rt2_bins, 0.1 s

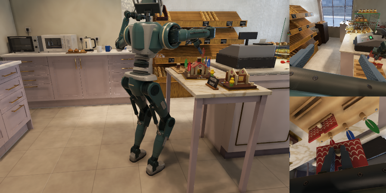R 571 -149 1031, 39 -33 -86, 79 60 13, 15. L 363 352 1353, 91 -39 -12, -41 -88 -24, 110. Base. Camera -1009 -1085 1226, 64 69 -34, 73 -68 -1

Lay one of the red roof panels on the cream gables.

0 119 113 132 136 129 117 228 128 128 128 128 128 128 0 128 128 128
